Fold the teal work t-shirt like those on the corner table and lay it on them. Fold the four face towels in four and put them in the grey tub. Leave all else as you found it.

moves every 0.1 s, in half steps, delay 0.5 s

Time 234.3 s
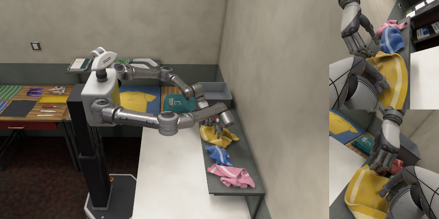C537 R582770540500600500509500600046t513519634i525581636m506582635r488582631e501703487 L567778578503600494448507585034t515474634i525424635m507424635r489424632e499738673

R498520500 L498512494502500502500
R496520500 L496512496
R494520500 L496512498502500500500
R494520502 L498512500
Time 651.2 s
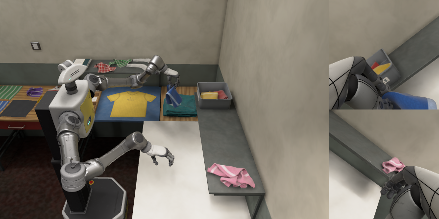C537 R497772484518598500598482500059t512513634i524588636m506589635r489589631e399722421 L518745640514599500401514504003t516464635i525446636m510444637r489449632e440761683

Lt505464484
Lt505464484
Lt505464484
Lt505464484
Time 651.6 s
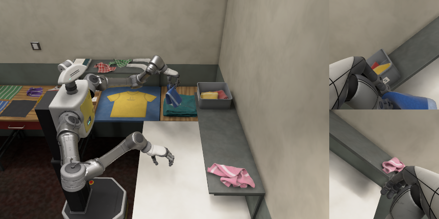C537 R497772484518598500598482500059t512513634i524588636m506589635r489589631e399722421 L518745640514599500401514504003t516464635i525446636m510444637r489449632e440761683

Lt505464484
Lt505464484
Lt505464484
Lt505464484
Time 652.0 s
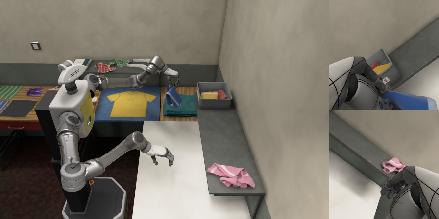C537 R497772484518598500598482500059t512513634i524588636m506589635r489589631e399722421 L518745640514599500401514504003t516464635i525446636m510444637r489449632e440761683

Lt505464484
Lt505464484
Lt505464484
Lt505464484
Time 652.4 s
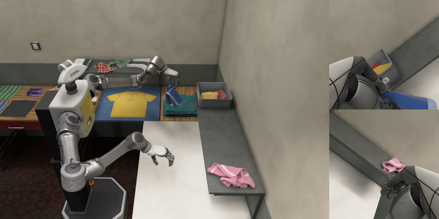C537 R497772484518598500598482500059t512513634i524588636m506589635r489589631e399722421 L518745640514599500401514504003t516464635i525446636m510444637r489449632e440761683

Lt505464484
Lt505464484
Lt505464484
Lt505464484
Lt505464484
Lt505464484
Lt505464484
Lt505464484
L492500505t505464484e495496508
L489502511500498500500t505464484e487492521
L481506519500496498500t505464484e476490534
L476510528500494498500t505464484
L469512536500494498500t505464484
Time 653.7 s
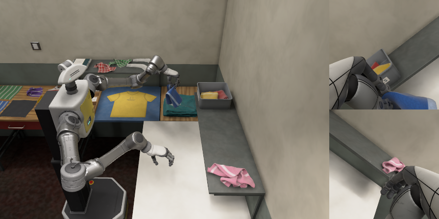C537 R497772484518598500598482500059t512513634i524588636m506589635r489589631e399722421 L518745640514599500401514504003t516464635i525446636m510444637r489449632e440761683

L463516543500492498500t505464484
L459520547500490496500t505464484
L457522549500490496500t505464484
L456520551500490498500t505464484
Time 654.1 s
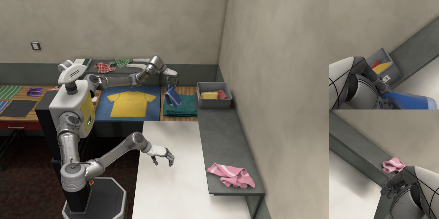C537 R497772484518598500598482500059t512513634i524588636m506589635r489589631e399722421 L516746642514599500401514503003t516464635i525446636m510444637r489449632e437759688

L456520551500490498500t505464484
L457520547500492498500t505464484
L461518543502492498500t505464484
L469516536502492498500t505464484
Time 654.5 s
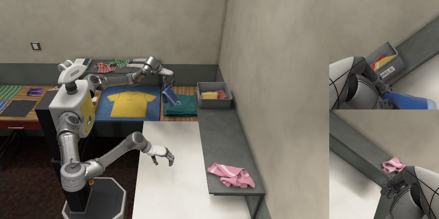C537 R497772484518598500598482500059t512513634i524588636m506589635r489589631e399722421 L509749651517599501401517497003t516464635i525446636m510444637r489449632e428763695

L474512530500494498500t505464484
L481508521500496500500t505464484
L487504513500496500500t505464484
Lt505464484
